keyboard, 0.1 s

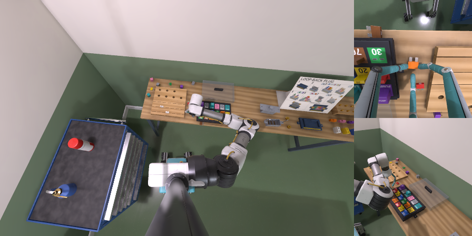R 127 1072 480, 0 99 17, -81 -10 58, 28, tips 0 -22 199, 18 12 199, -15 8 198. Base. Camera 1093, 0 93 36, 100 0 0

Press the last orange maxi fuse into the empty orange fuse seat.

> d1 r5 s2 i1 q10 j2 x15
